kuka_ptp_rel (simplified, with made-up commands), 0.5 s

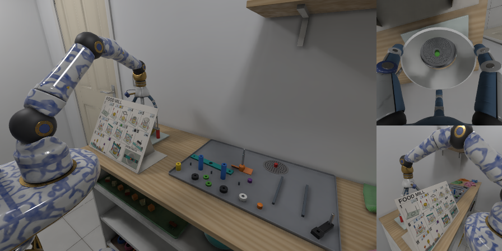R joints -10 41 6 73 -5 63 -29, 614 133 168, 4 0 -100, 69 72 3, 142, tips 0 -81 147, 69 39 147, -70 40 147. Torso joints 579. Base. Camera -95 -683 504, 76 53 -38, 57 -82 0

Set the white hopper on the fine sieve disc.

PTP_REL {A1 0.35, A2 0.77, A3 -0.09, A4 1.40, A5 -0.10, A6 -2.17, A7 -0.25}
GRIP(129.6)
